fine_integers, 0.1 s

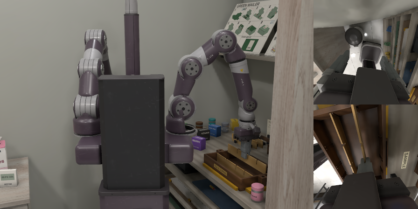R 63 -460 77, 0 0 -100, 35 -94 0, 3. L 430 162 133, 0 0 -100, 0 -100 0, 94. Base. Camera -1270 -67 605, 97 -2 -22, -2 -100 -1
6281,-45959,7671,30901,5520,-67,279,43025,16229,13282,-31406,0,23,9400,0,0,0

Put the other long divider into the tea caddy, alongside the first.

6222,-45773,7638,30922,5535,-64,0,43026,16245,13281,-31414,1,30,9400,-5,4,3
